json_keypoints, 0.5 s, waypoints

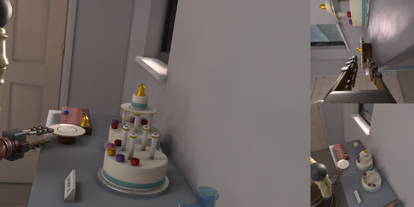R 335 -175 44, 86 51 -3, -2 -3 -100, 29. Base. Camera -106 -1398 509, 58 78 -22, 81 -56 15
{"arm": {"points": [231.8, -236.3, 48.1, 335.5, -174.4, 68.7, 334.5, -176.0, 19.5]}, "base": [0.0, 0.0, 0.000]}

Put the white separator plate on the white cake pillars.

{"arm": {"points": [267.3, -206.2, 43.7, 370.7, -144.8, 66.3, 370.5, -145.6, 18.4]}, "base": [0.0, -0.1, 0.000]}
